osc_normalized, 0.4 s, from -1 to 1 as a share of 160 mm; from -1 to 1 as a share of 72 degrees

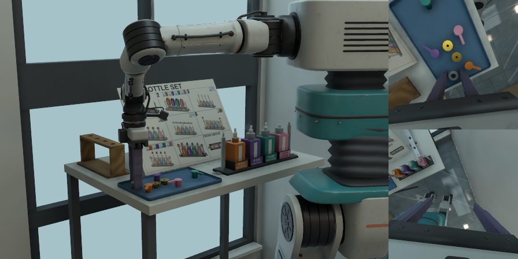R 315 -199 421, 0 0 -100, 0 -100 0, 128. L 211 563 20, -1 0 -100, -98 -21 1, 40. Base. Camera -1168 563 465, 97 -12 -21, -12 -99 0

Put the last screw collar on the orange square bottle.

[0.000, 0.000, 0.000, 0.000, 0.000, 0.000, -1.00, 0.000, 0.000, 0.000, 0.000, 0.000, 0.000, 1.00, 0.000, 0.000, 0.000]
